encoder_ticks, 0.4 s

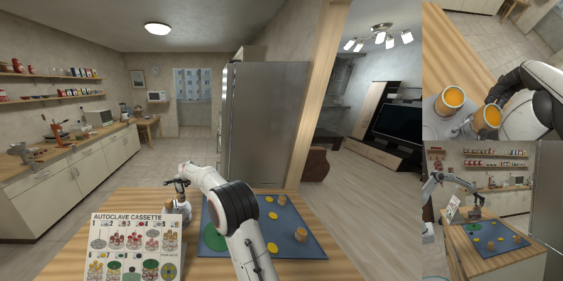R joints -25 38 77 -9 32 -6, 751 351 160, 0 0 -100, 91 41 0, 46, tips 21 33 176, 34 99 178, 9 100 178, -15 60 79, -31 59 72. Torso joints 574. Base. Camera 35 158 819, 93 0 -37, 0 -100 0
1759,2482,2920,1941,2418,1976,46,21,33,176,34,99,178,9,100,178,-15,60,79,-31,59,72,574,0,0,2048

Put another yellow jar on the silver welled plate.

1760,2496,2931,1949,2388,1983,31,23,56,171,32,87,175,8,88,174,-15,61,79,-31,59,72,574,0,0,2048
